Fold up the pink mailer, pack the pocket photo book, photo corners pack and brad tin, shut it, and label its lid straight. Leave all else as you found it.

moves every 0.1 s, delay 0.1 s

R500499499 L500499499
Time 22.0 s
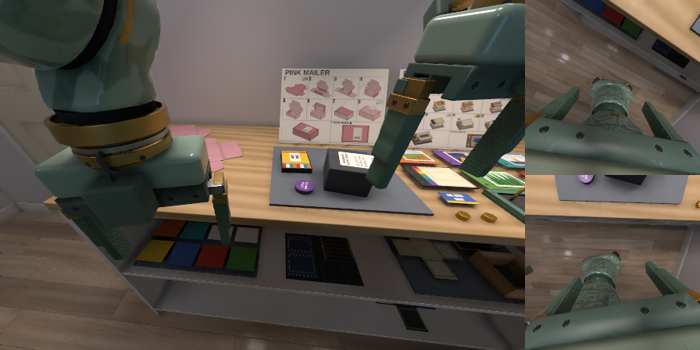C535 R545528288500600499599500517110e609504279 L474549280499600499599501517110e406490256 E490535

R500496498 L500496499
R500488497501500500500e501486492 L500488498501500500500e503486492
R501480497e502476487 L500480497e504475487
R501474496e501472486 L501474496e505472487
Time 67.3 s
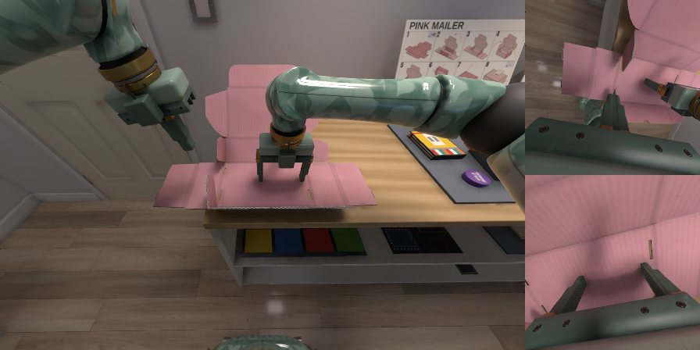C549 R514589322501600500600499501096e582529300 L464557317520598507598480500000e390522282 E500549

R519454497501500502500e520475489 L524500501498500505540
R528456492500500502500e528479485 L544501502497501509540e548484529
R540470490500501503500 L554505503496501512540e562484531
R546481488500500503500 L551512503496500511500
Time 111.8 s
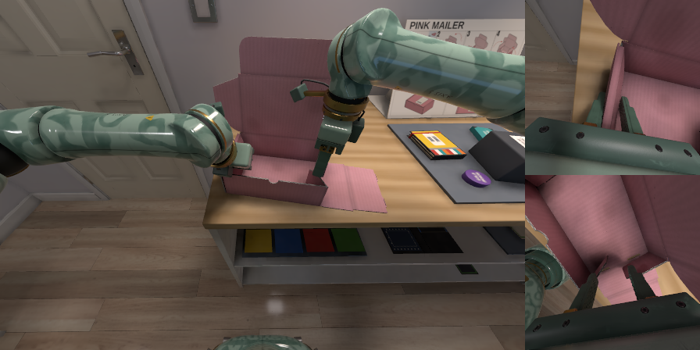C549 R534573319498600497538504592053e601527292 L485585332512583555598498482025e406536294 E500549

hold
L500500500500500501509
hold
hold
hold
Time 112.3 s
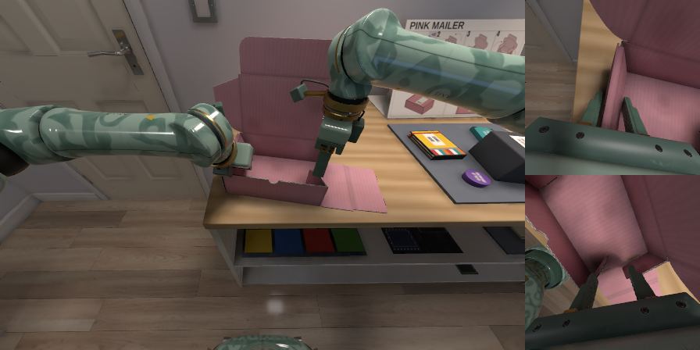C549 R534573319498600497538504592053e601527292 L485584332511583555598498482034e406536295 E500549

hold
L499498501501500501500
L498495502
L498495502501499501500
hold
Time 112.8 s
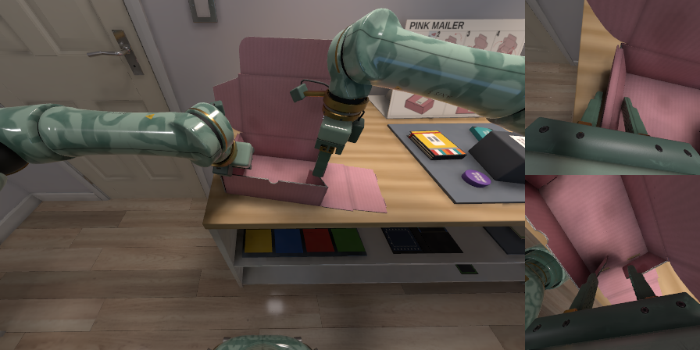C549 R534573319498600497538504592053e601527292 L484583333511582556598499483034e406535295 E500549

hold
L500500500500500501465
hold
hold
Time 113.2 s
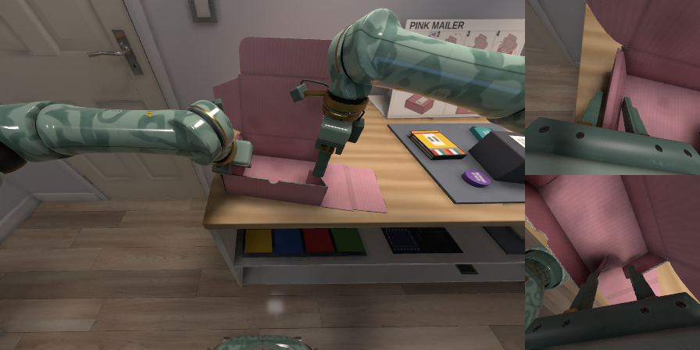C549 R534573320498600497538504592053e601527292 L484583333510582556599500483022e406534295 E500549

hold
hold
L502502499499500498500
L502501499498501494500
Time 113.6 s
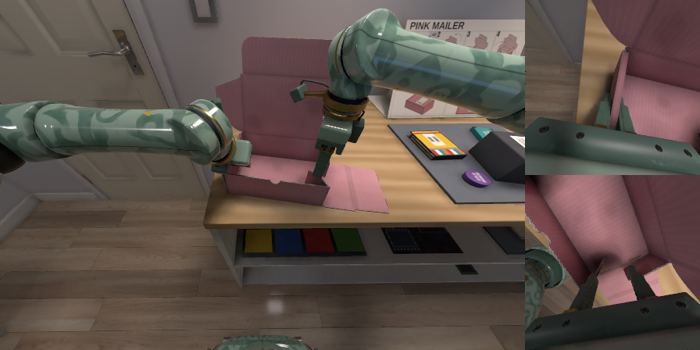C549 R534573319498600496538504592053e601527292 L484583333510582557599500483008e406535294 E500549

L502501499498501491500
L502501499498501489500
L502501499498501491500
L502501499499501497500
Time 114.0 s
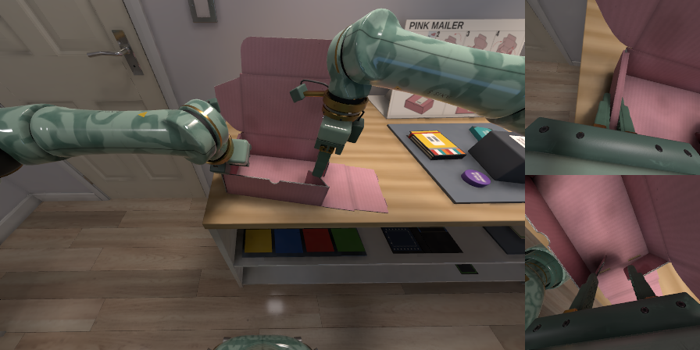C549 R534573319498600497539504592053e600527292 L483583333513582556599495484010e404536294 E500549

L502502499500501501500
L502502499500502502500
L502502499500501502500
hold
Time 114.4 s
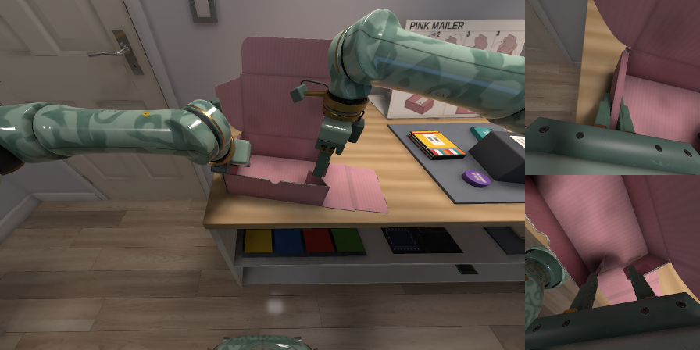C549 R534573319498600497538504592053e601527292 L484583333510582557599499483009e406535294 E500549

hold
L502507499500500501507
L502512499
L502515499
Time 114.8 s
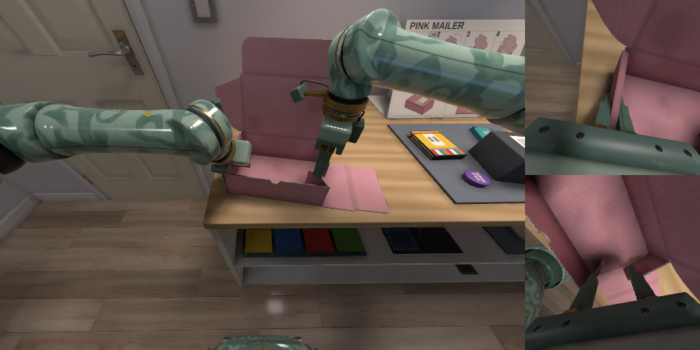C549 R534573320498600497538504592053e601527292 L484583333510582557599500483009e406535295 E500549

L501515499499500500507
L501514500
L501513500
hold
